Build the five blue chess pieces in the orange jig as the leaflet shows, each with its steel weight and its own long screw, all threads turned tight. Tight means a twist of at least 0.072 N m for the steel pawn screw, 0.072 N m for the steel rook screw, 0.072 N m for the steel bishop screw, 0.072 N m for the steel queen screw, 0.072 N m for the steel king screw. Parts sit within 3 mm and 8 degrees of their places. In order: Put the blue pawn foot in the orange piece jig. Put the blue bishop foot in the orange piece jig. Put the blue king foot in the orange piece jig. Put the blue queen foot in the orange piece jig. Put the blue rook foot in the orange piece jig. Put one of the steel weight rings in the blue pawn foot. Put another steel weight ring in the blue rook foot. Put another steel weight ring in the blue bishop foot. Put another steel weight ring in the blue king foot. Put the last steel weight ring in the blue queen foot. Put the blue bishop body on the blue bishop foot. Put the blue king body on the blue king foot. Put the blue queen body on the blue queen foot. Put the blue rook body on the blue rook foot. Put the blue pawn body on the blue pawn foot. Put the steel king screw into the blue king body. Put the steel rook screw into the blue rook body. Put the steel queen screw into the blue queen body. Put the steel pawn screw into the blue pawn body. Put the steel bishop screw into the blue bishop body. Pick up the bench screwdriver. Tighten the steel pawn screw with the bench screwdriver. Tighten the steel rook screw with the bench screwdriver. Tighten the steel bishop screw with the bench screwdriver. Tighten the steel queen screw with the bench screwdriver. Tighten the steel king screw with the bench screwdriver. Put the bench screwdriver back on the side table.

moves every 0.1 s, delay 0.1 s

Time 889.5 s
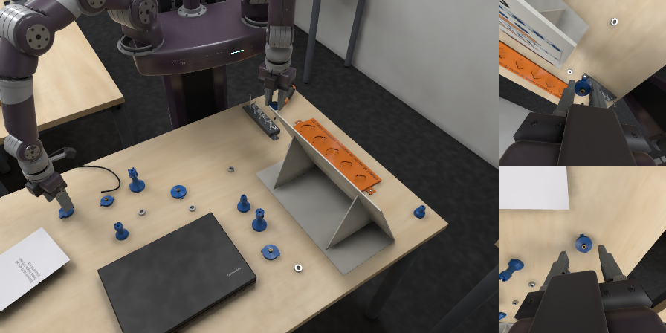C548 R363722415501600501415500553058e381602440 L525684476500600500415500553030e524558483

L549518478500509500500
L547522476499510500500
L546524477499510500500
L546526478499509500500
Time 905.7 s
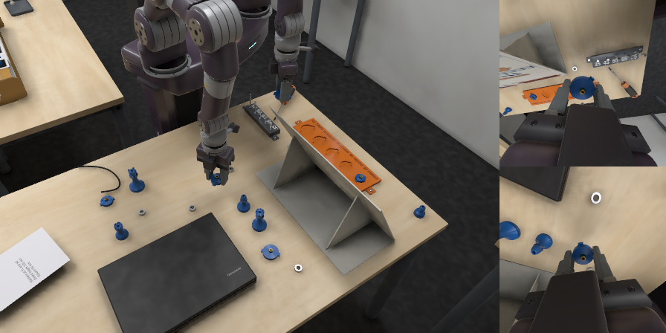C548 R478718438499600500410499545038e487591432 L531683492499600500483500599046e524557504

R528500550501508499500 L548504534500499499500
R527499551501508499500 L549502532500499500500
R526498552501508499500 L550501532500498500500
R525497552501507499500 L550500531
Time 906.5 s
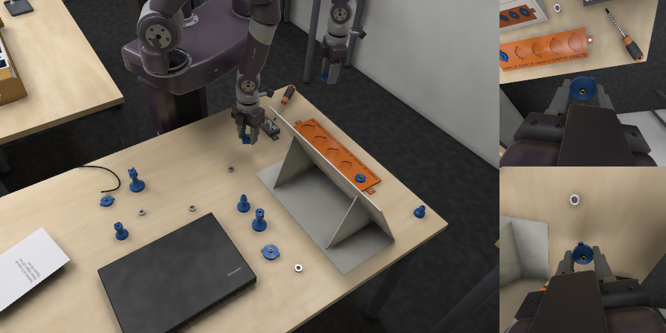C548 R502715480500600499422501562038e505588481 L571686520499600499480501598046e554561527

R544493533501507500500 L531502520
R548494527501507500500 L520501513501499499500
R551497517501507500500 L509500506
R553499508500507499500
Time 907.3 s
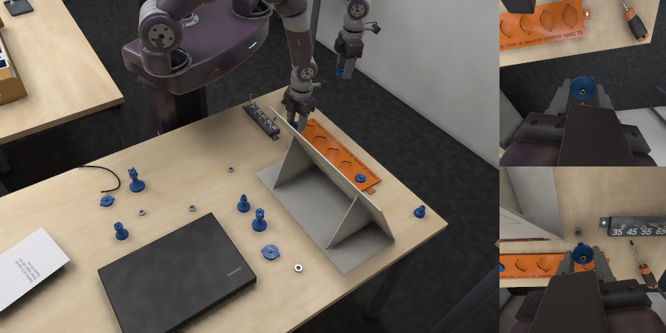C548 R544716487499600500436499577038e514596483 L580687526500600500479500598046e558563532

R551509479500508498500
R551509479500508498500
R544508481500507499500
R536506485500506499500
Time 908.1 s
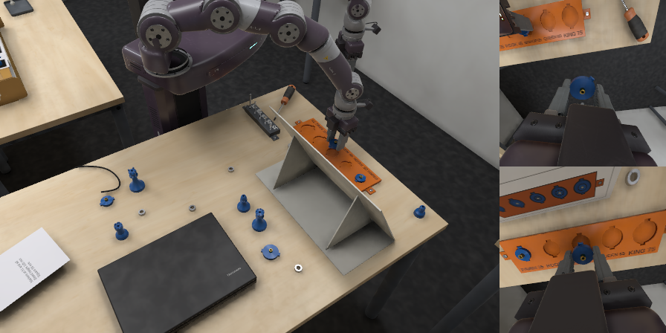C548 R571723475499600500448499585038e521617475 L580687526500600500479500598046e558563532

hold
hold
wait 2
L498498499
R498499499 L497498499
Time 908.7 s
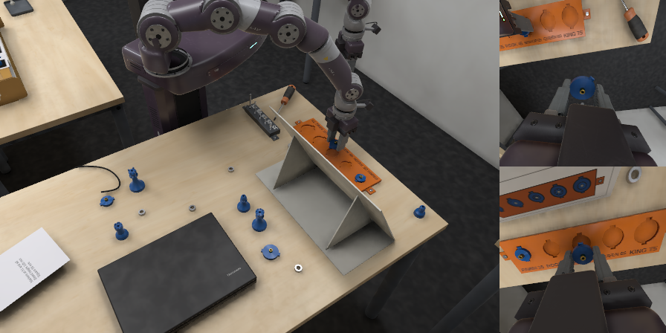C548 R571723475500600501449499586038e521617475 L580687526500600500479500598046e558563532

hold
hold
hold
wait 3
R497506498
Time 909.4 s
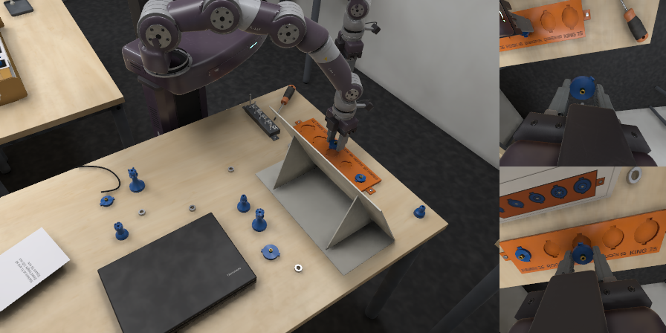C548 R571723475500600501449499586038e521617475 L580687526500600500479500598046e557563532

R496512497
R496514497
R497512498
R498510499
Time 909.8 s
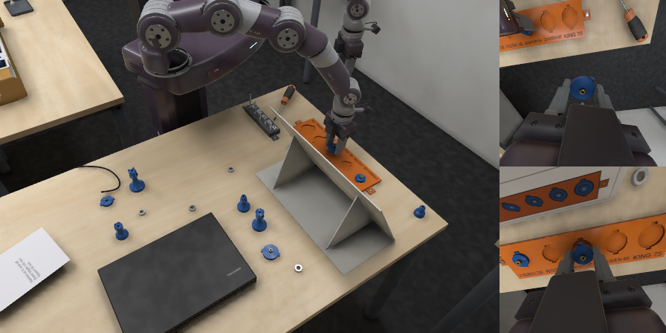C548 R570728474500600501449499586038e521621475 L580687526500600500479500598046e557563532

R498508500
hold
hold
hold
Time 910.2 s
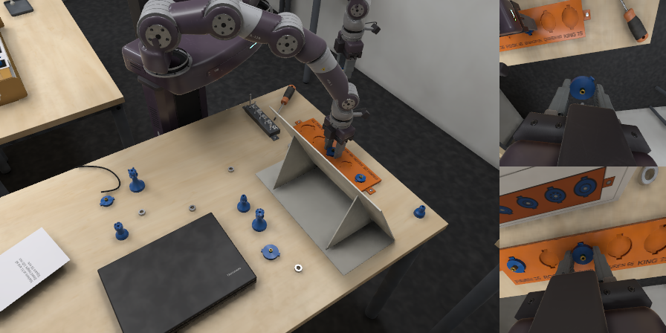C548 R570731474500600500449500586038e521623475 L580687526500600500479500598046e557563532

R498500499500499500510
hold
hold
R499500500
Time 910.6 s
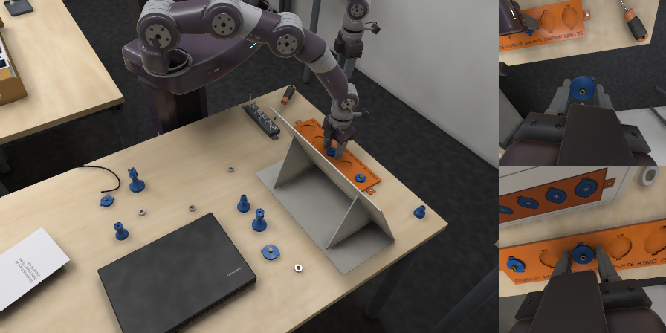C548 R570731474500600500448500585048e521623475 L580687526500600500479500598046e558563532

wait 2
R498491499500501500500 L494506495500496500500
R496480496 L488513490500490500500
R491466488500503500500 L479523484500483499500
R484457480500505500514 L472531479500477499500
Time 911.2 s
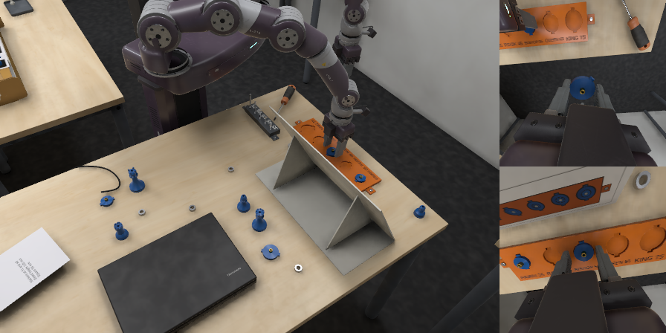C548 R568723472500600500450500586048e521614473 L576693522499600500465499594046e559567527

R480452475500507500500 L468535476500474499500
R479452474500507501500 L468536475500472499500
R479452473500507501500 L468537475500472499500
R478452473500507501500 L469535474499473500500
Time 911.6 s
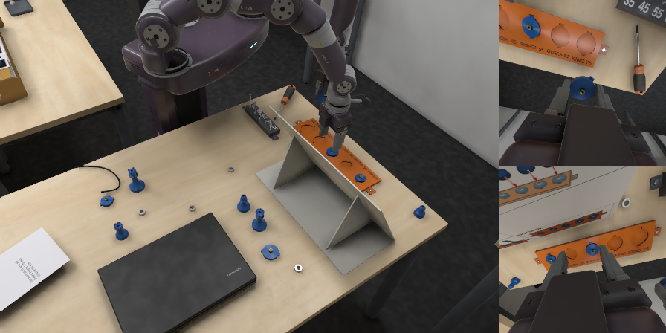C548 R560704461501600500458500591062e515593467 L563709512500600501432499573046e560581512

R478452474500507501500 L471533477499475500500
R478452473500507501500 L474530480499478500500
R478453473500507502500 L483522487499485500500
R479452473499507502500 L491514494499493500500
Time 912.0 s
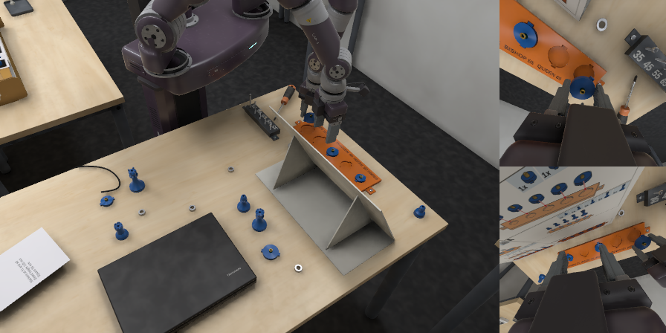C548 R551685451501600501468500595062e506575461 L553721503500600500413500550046e556594499

R479452474499507501500 L497507499
R478453474500507501500 L499502500
R476455471500508501500
R473460468500508501500
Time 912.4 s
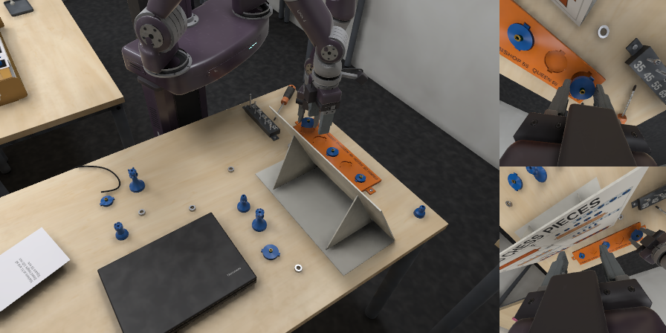C548 R543666439501600500478500598062e493562457 L552723503500600500413500548046e556596498

R468472463500510501500
R465485460500511501500
R465499457499511501500
R467511456499511501500
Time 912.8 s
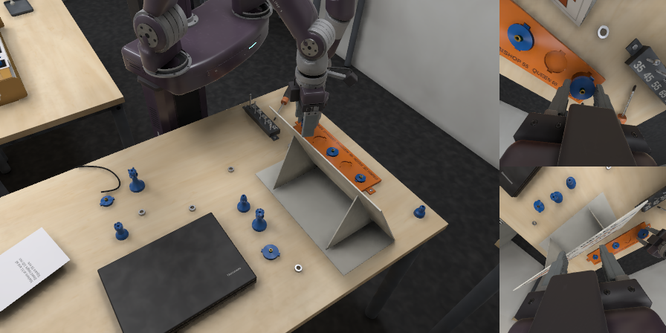C548 R529659423501600501493499600062e483556451 L552723503500600500413500548046e556596498

R474524459500510501500
R481535463499508501500
R486543468499507501500
R489547470499507500500
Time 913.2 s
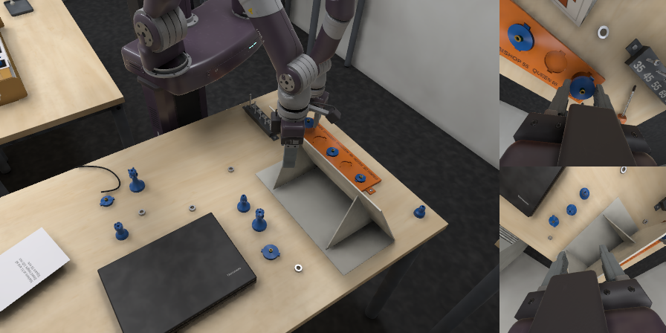C548 R520672408500600501505499600062e485564439 L552723503500600500412500548046e556596498

R490548472499506500500
R490548472499506500500
R490549471499506500500
R492548471498506499500
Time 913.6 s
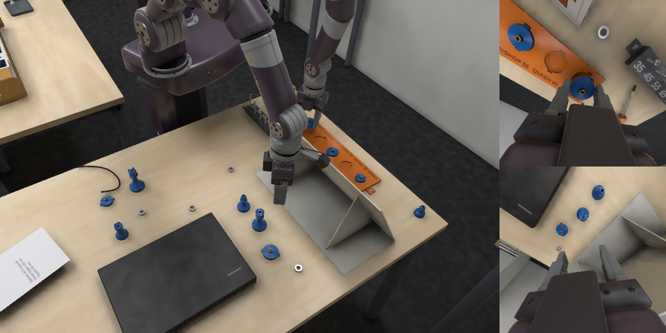C548 R517692396500600502514498599062e488580427 L552723503500600500413500548046e556596498

R492549472498506499500
R493548472499506499500
R494545475499506500500
R495541478498505500500
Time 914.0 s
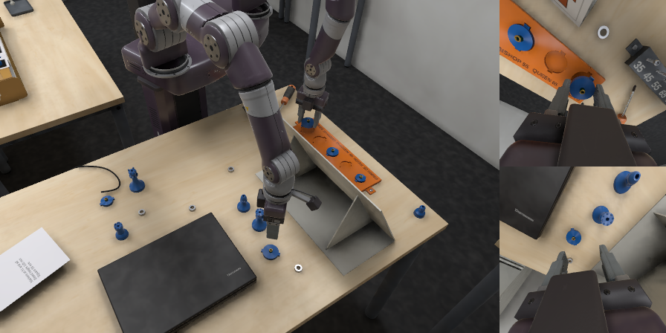C548 R514713384500600502523498597062e489599417 L552723503500600500413500548046e556596498

R497530486
R499519494
R499509499
hold
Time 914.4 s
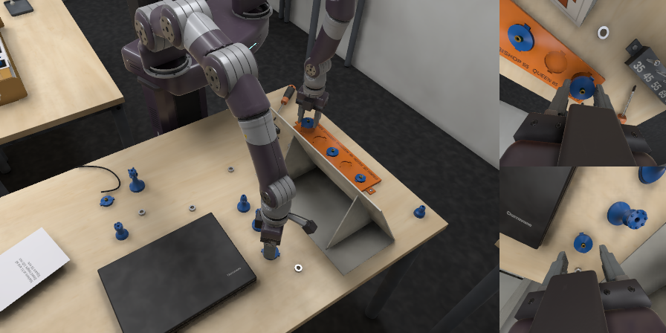C548 R513722380500600500525500597062e489609414 L552723503500600500413500548046e556596498

hold
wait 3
R500499501 L500500501
R501499501 L501500502
hold
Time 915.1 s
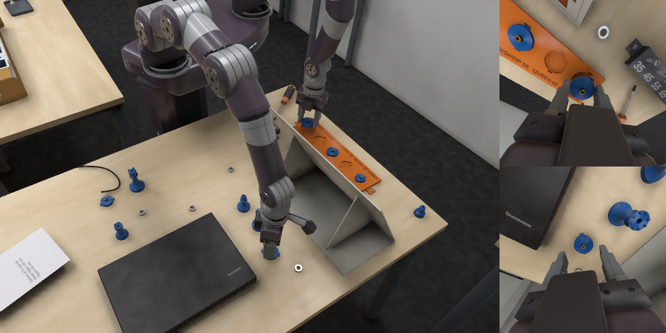C548 R513722380500600500525500597062e489609414 L552723503500600500413500548046e556596499

L500499501
hold
hold
hold
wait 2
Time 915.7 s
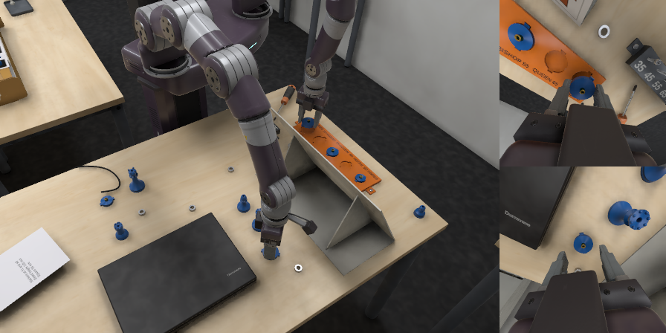C548 R513722380500600500525500597062e489609414 L552723503500600500413500548046e556596499

R499505502500501500500 L500506502500499500500
R498512502500502500500 L500512503
R498517502 L501514502500499500500
R498517501500501500500 L501513502500499500500
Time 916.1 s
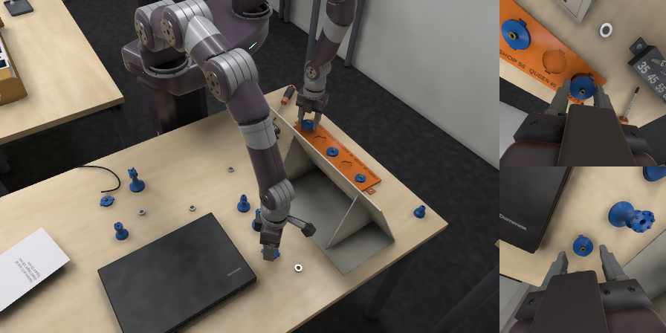C548 R513727381500600500526500596062e489613414 L552728504499600500412499547046e557600498

R498514502 L500510501
R499511501 L499507501
L500503501
R500501501
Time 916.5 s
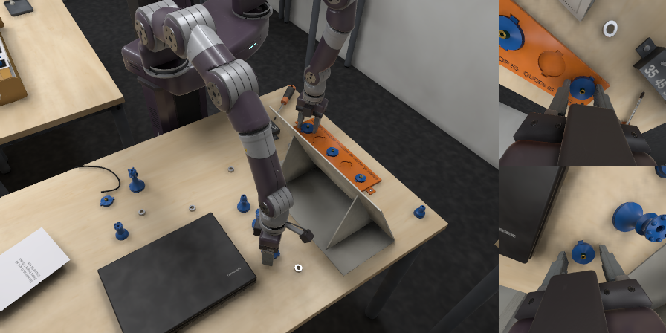C548 R512732381500600500527500596062e489618414 L553731504499600500412500547046e558604498

hold
hold
R499499501500500500460 L499499500500500500510
R499499501500500500460
R499499501500500500460
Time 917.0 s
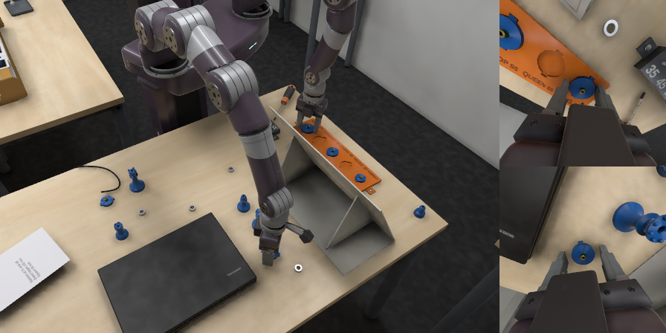C548 R513732381500600500527500596043e489618414 L553731504499600500412500547056e558604498

R500499501500500500490 L500500501
R500499501500500500490
R500499501500500499490
hold
hold
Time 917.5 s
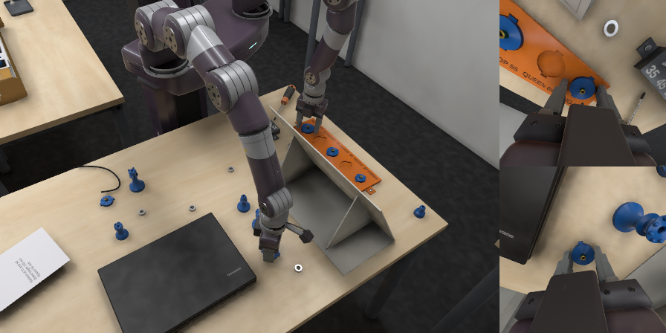C548 R513732381500600500527499596042e489617413 L553731504499600500412499547056e558604498

hold
hold
R499492500 L501488501
R500484500 L504475502
R500475501 L512463503
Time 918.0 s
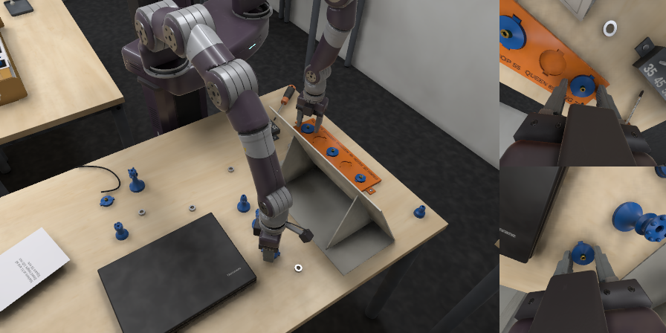C548 R513729381501600500527500596042e489615414 L553726504500600500412500547056e558599499

R499470502 L519458504
R499474501500500501500 L518464503
R500483501 L512476502
R500493501 L505489501
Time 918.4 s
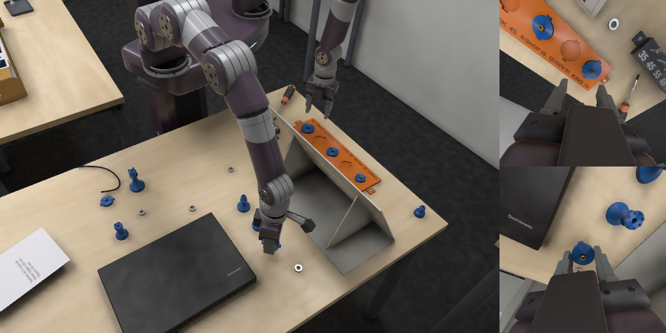C548 R513720381500600500527500596042e488606414 L560712505500600500412500547056e558585506

hold
R499499500
L500499501
hold
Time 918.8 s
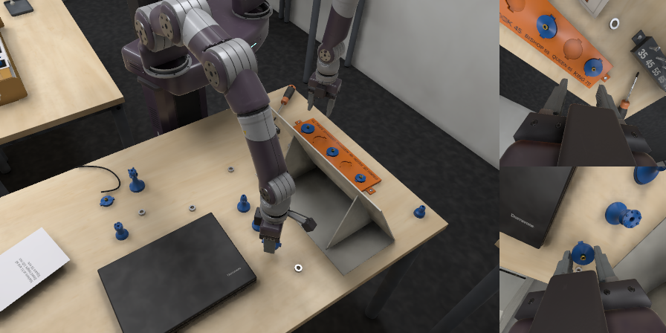C548 R513719381500600500527500596042e488606414 L561712505499600500412499547056e558584506

hold
B500500496
R500499501 B502500484
B504500467
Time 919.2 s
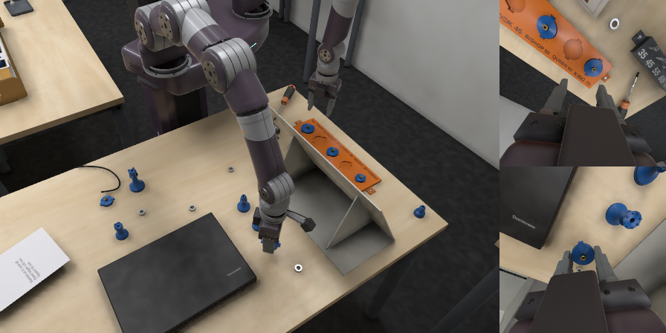C548 R510719380500600500529500596042e487606414 L560712503499600500413500548056e558584504

B506499451
B507499439
B508499432
B508499431
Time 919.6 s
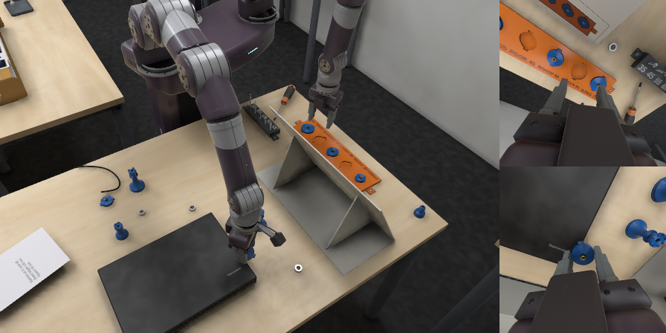C548 R489719372500600500544500590042e471606409 L558712485499600500422499562056e556584487

B507498436
B506499446
B504499460
B502500476
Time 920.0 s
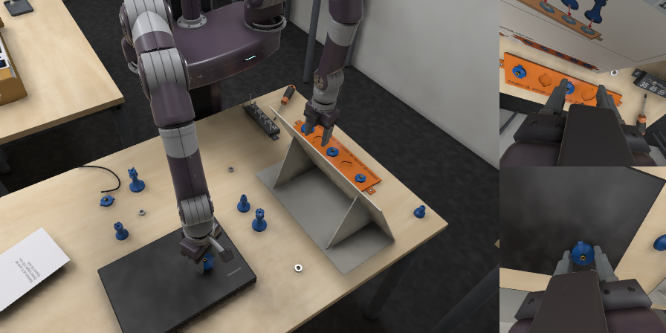C548 R466719367500600500558499582042e454605407 L553712468500600500433499574056e550584470

hold
hold
hold
hold
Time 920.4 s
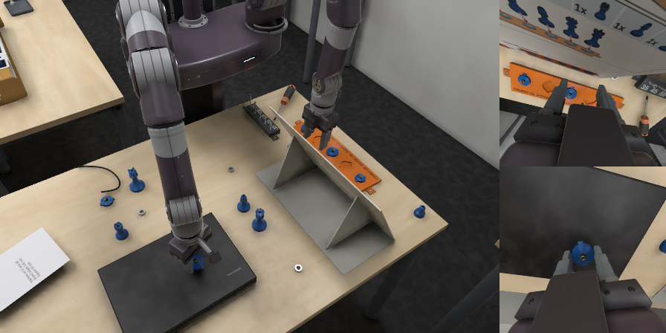C548 R464719367500600500559500581042e453605407 L552712467499600500434499575056e550584469

hold
hold
hold
hold
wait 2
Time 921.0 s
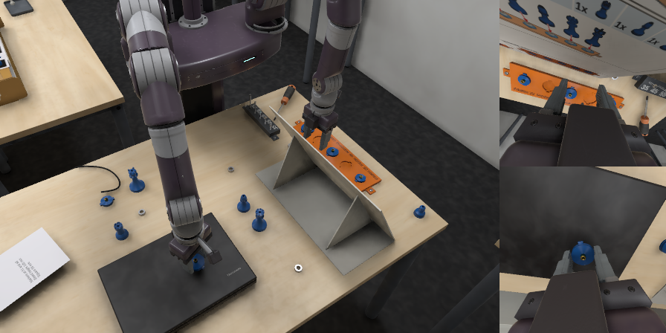C548 R464719367500600500559500581042e453606407 L552712466499600500434499575056e550584469

R502495510500498500500 L504498508
R506491520500496500500 L510497518
R511485534500493500500 L517494531
R514481545500491500500 L523493541
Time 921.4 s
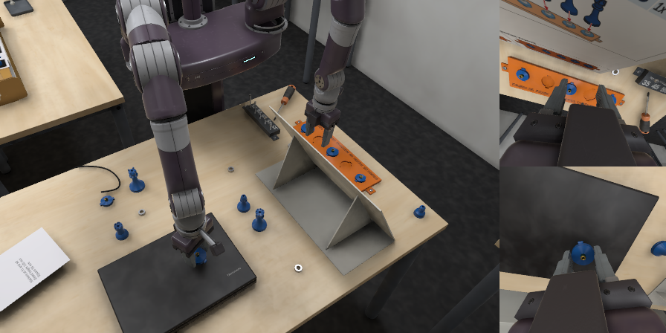C548 R466716374500600500554500584042e455599410 L556710473499600500434499575056e555583474

R515479552500490500500 L527492546
R515479553501490500500 L527492547
R515479553502490500500 L527492547
R515479551502490500500 L526492546
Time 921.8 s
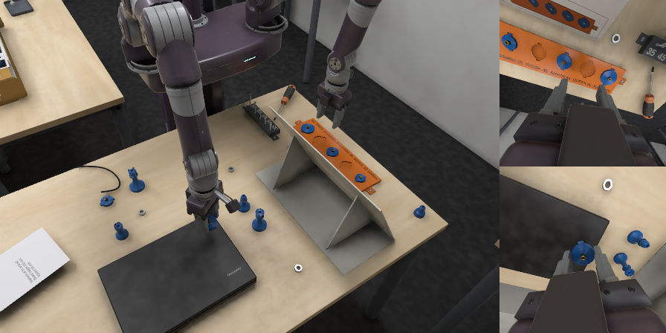C548 R473708395500600499542501591042e461586420 L567707492499600500434500575056e569580491

R515479552501489500500 L527492547
R515479552501489500500 L527492546
R515479553501489500500 L527491547
R515479552501489500500 L527491546500500499500
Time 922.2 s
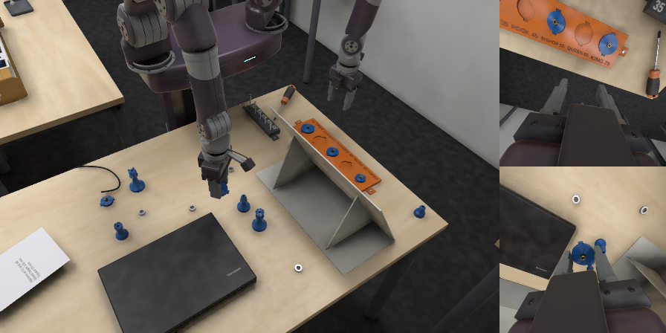C548 R480699417500600499527501596042e468575434 L579704512499600500434500575056e576576512

R515480552501490500500 L527492546
R514480551502490500500 L526492545
R515479551502489500500 L525492541
R515479551501489500500 L523492537
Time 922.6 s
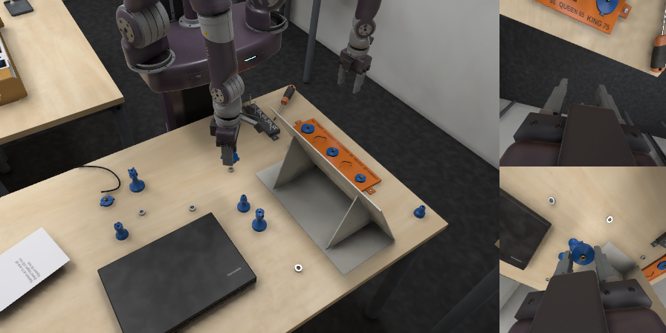C548 R487690438500600499512501599042e472566450 L590701531500600500434500575056e578575530

R515479552501490500500 L517493528
R515480551501490500500 L510495518
R518483550502489500500 L504497508
R522487549502489500500
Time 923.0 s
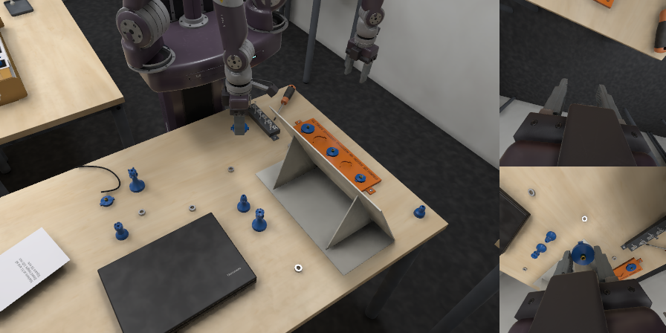C548 R494682459499600499497501600042e473559467 L595700539500600499434500575056e578574536

R529494545502489499500
R536502541501489499500
R541510535501490500500
R544517530501490500500
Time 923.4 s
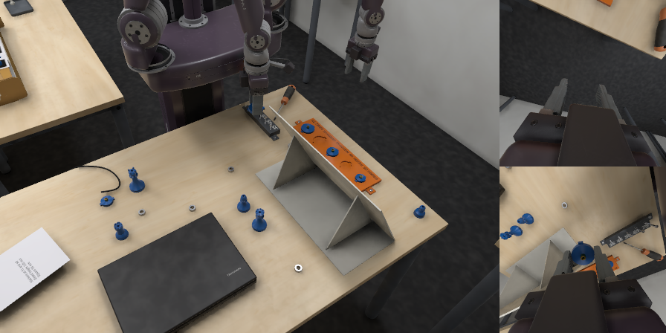C548 R509683476499600499482501598042e480562478 L595700539500600500434500575056e578574536

R546523524502490499500
R546528519501491499500
R546531514501491499500
R545533510501491498500
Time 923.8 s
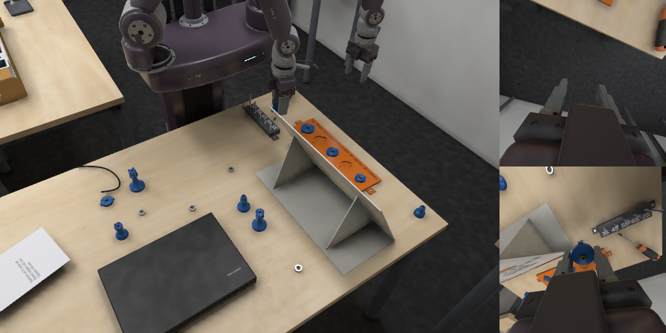C548 R528694484498600500469500595042e494576483 L595700539500600500434500575056e578574536

R545535508501491498500
R545535508500491498500
R544535508500491498500
R543534508500491498500
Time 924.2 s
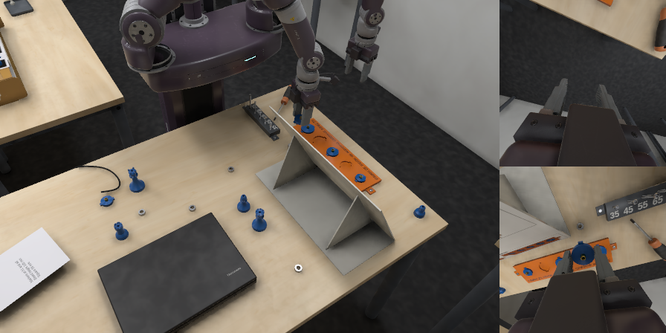C548 R546709487499600500457499590042e505596485 L595700539500600500434500575056e578574536

R540532507500492498500
R535529506500493499500
R523522504500495499500
R511515502
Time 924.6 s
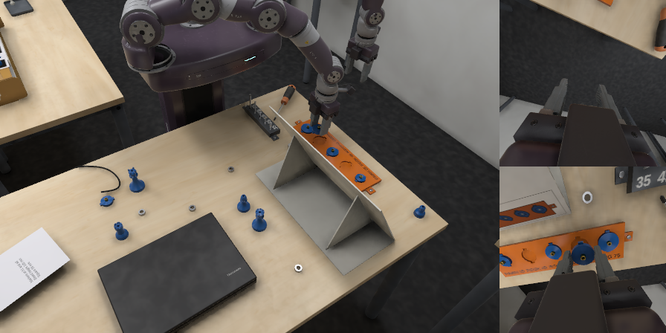C548 R560721490498600500448499585042e510616486 L595700539500600500434500575056e578574536

R503508501
hold
hold
hold
hold
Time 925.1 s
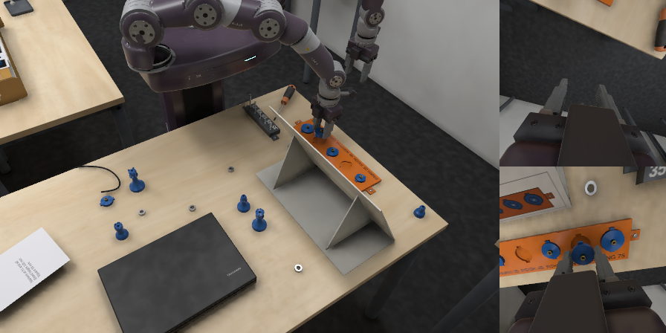C548 R561723490499600500448500585042e510619486 L595700539500600500434500575056e578574536

hold
R499499499 L498499499
hold
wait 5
R498505499
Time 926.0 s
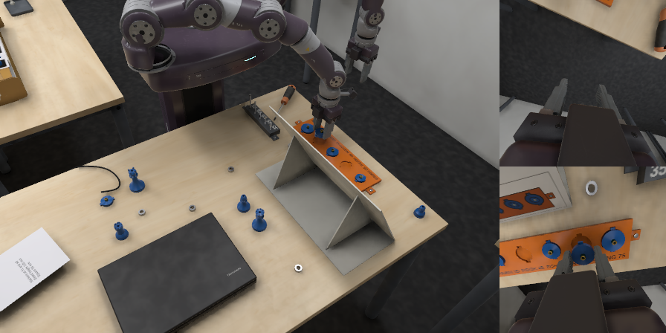C548 R561723490499600500448500585042e510619486 L595700539500600500434500575056e578574536

R497511497
R497514497
R498512498
R498510499
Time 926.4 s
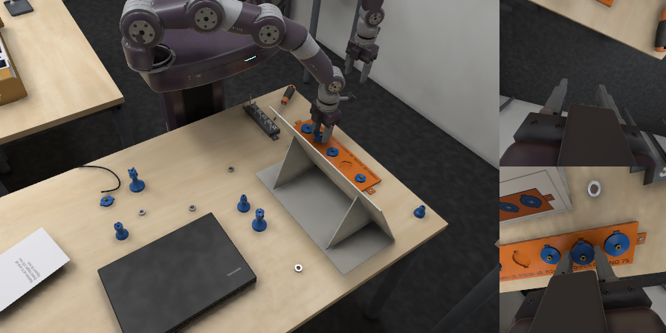C548 R561728489499600500448500585042e510624485 L595700539500600500434500575056e578574536

R499506499
R499503500
hold
hold
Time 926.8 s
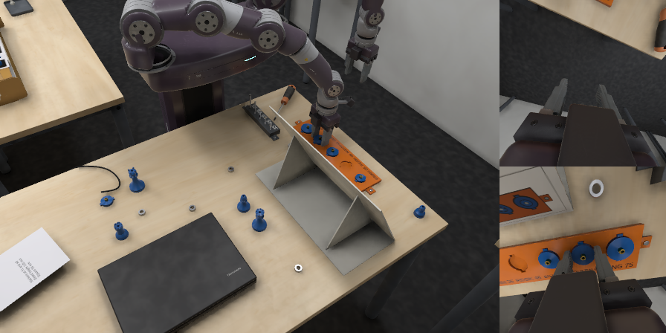C548 R561730488499600500448500585042e509626485 L595700539500600500434500575056e578574536

hold
R498499500500500499510
hold
hold
R499499500
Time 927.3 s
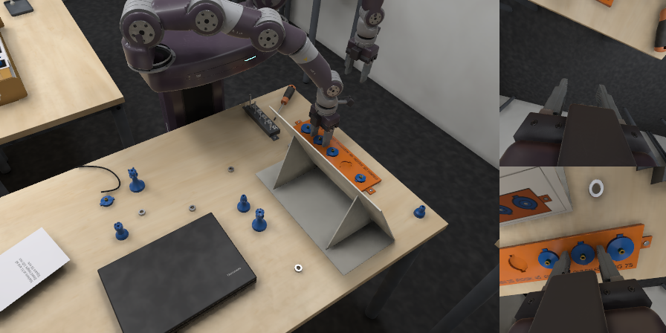C548 R561730488500600500448500585052e509626485 L595700539500600500434500575056e578574536

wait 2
R497490500
R493479499
R481469496500499500500
R468463493500497501494 L497498499500500500480
